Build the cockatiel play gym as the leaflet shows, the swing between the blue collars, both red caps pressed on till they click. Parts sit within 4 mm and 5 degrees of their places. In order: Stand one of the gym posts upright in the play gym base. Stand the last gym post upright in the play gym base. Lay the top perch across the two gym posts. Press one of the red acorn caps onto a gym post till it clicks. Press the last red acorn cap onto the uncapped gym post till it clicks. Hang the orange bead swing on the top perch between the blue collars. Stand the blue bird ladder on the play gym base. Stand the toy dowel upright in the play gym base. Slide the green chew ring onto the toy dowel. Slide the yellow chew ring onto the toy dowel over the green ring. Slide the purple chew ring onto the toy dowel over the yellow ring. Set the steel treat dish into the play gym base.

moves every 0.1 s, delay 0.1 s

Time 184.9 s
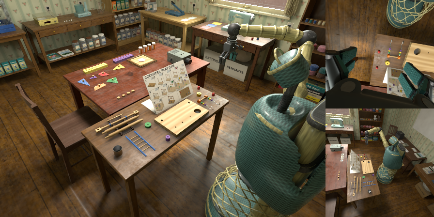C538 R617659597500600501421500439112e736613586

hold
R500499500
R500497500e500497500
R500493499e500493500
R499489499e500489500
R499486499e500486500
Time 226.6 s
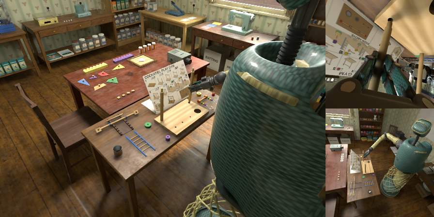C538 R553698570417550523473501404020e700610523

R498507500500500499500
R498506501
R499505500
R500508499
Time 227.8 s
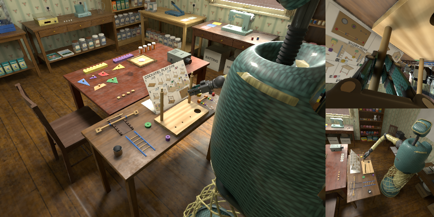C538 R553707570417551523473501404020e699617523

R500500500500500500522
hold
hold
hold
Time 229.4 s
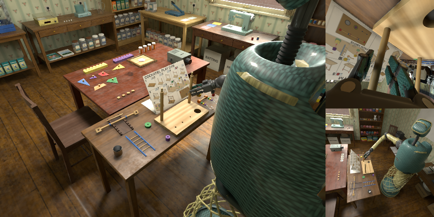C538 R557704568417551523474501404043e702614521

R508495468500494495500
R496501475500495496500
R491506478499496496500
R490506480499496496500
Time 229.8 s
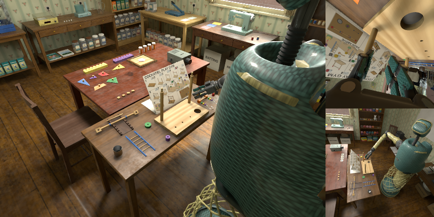C538 R559703556419556518481503402043e704606520

R488505479500495496497e495509503
R475506475500494494500
R462508472500492491496
R450505475500490490500
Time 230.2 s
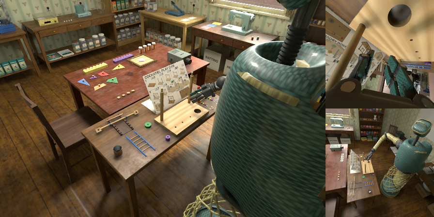C538 R551706546423563511489504401037e701610522

R447504481500489490497
R447501489500489490500e455535520
R446499493500489490500e450533520
R445498496500490491500e445528520
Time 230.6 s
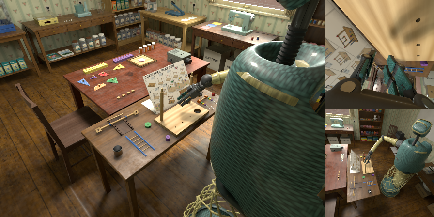C538 R529707540432574499506504400033e684625531

R444497499500490491500e441525519
R444497500500491491500e438522517
R445497501500491491497e436518515
R446498500501492492500e435514512
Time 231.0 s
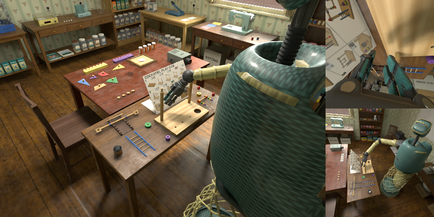C538 R505707539443582490521502402033e659636539

R446499500501492492500e432510510
R446500499502492492500e432508507
R446501498502492491500e430505504
R446502495503492491500e429503500
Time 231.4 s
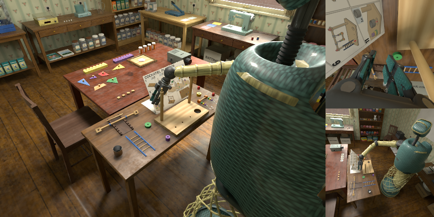C538 R482707539456588484534500406030e630641543

R446503493504492491500e428499497
R447505490505492491500e428497493
R447505489506491490500e426495489
R448507485507491490500e426494484
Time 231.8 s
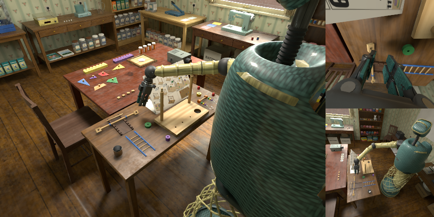C538 R459708536470594484545499411030e599641542

R450509483508492490500e428494479
R451510480508493490500e429492474
R452511477508493491500e430492470
R455513476509493491500e434494465
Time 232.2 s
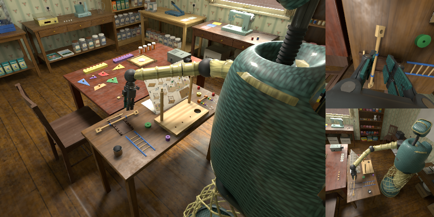C538 R437712529487599490556499417030e567639533

R458514475508494492500e438496462
R469514480506496494500e453498467
R479513487505497496500e468500474
R491512494
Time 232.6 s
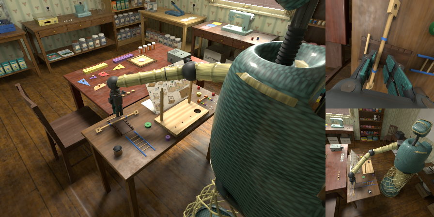C538 R421718520499600499563500422030e541637517

R497509496
R500505500501500500500
R500502500
hold
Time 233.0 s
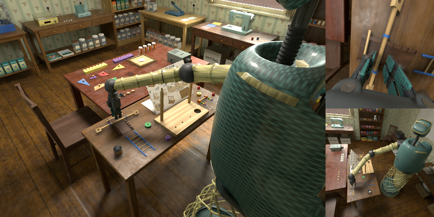C538 R419721518500600501563501423030e537637513

R501501500
hold
hold
R500499500
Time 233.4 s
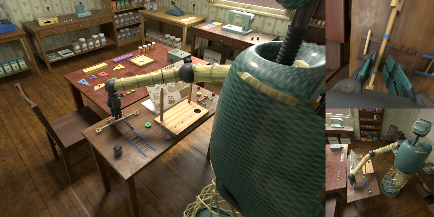C538 R420721518500600501564501423030e537638513

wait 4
R500500500
hold
hold
hold
Re499493502
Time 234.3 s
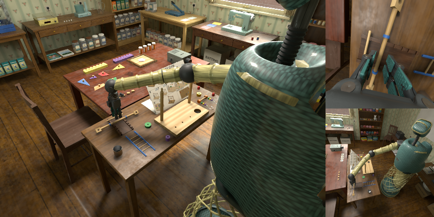C538 R420721519500600501563501423030e537637513

Re497484504
Re495479505
Re494478504
Re495477503
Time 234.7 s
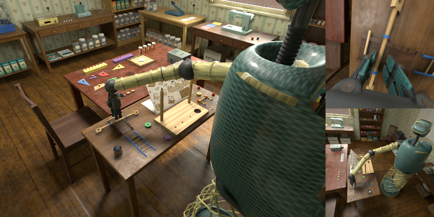C538 R420721518500600501563501423030e536632515

Re492478501
Re493479500
hold
Re498493500
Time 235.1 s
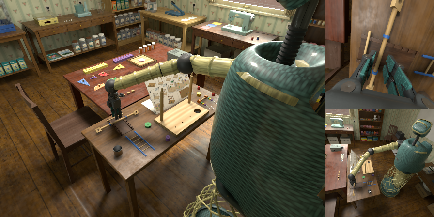C538 R420721519500600501563501423030e533623515

hold
hold
hold
hold
hold
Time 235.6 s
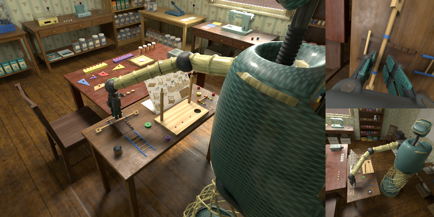C538 R420721519500600501563501423030e532621515

hold
R500510499
R500520499
R500526499
R500524501
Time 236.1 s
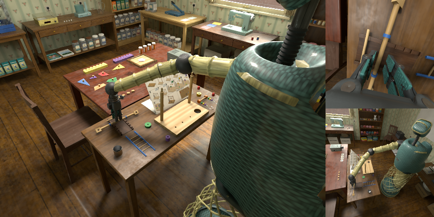C538 R420727518500600501564501423030e531623514

R501519499
R500511500500500500500e499510495
R500506500
R501504500
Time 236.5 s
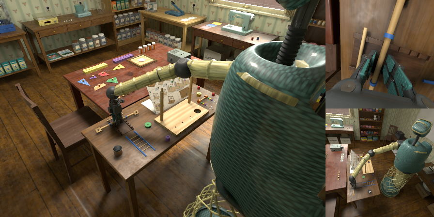C538 R420734518500600500563500423030e530628510

R500501500
hold
hold
R500500500500500500470
hold
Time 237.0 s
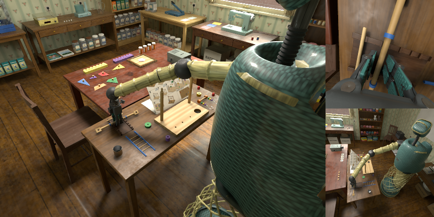C538 R420735518500600500563500423030e530629510

hold
hold
hold
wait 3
R501487500
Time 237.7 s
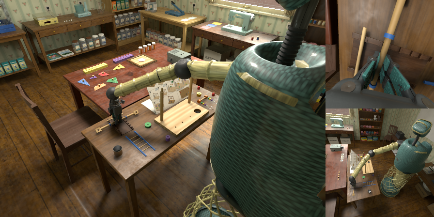C538 R420735518500600500563500423012e529629510

R503473500
R513461501501501498500e516473523
R523456501502501497500e522470529
R532456503501501497500
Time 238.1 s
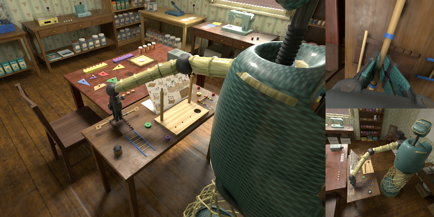C538 R422725518501600502563501422012e533622516

R537459505500500496500
R541463507500500496500e533471529
R543464509500499496500e537474528
R544466511498499496500e539475526
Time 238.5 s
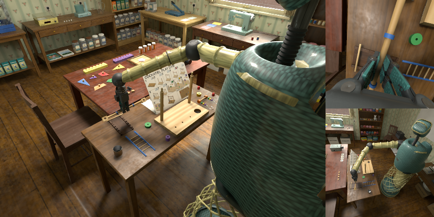C538 R437708520504600504562500422012e546608530

R545467512497498496500e540476524
R544467512496497496500e538479521
R543466512495497495500
R542465513494497495500e538483517
